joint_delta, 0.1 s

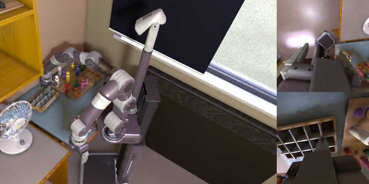R joints 23 65 23 56 -1 37 6, 513 -380 59, -1 0 -100, -47 -88 1, 3. L joints 37 -9 14 132 0 42 -2, 252 331 355, 1 1 -100, 59 -81 0, 94. Torso joints 839. Base. Camera 246 931 1426, -24 -69 -69, -97 12 21

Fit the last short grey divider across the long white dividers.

R500502499498500502500511 L500500500500500499500500 B500500500
